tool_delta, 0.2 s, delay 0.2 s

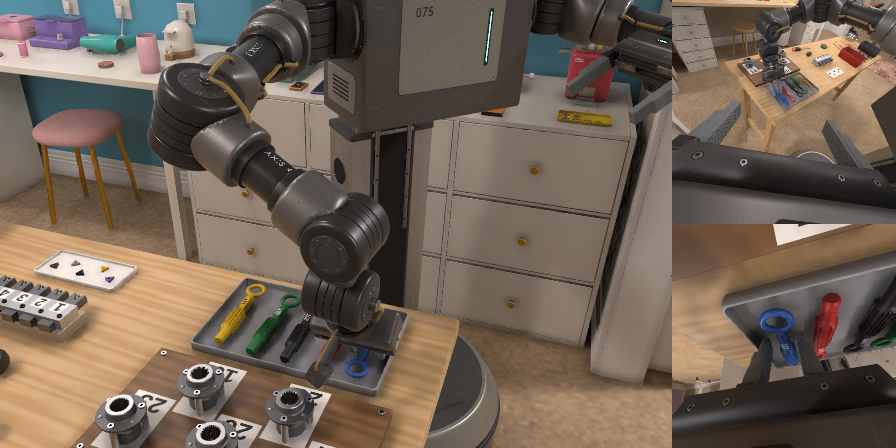R 43 600 686, 19 84 51, -94 0 34, 32. L 375 280 836, -81 47 -34, -39 -1 92, 110. Camera 622, 0 50 87, 100 0 0

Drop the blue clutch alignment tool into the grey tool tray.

R466501449500500500518 L500500500
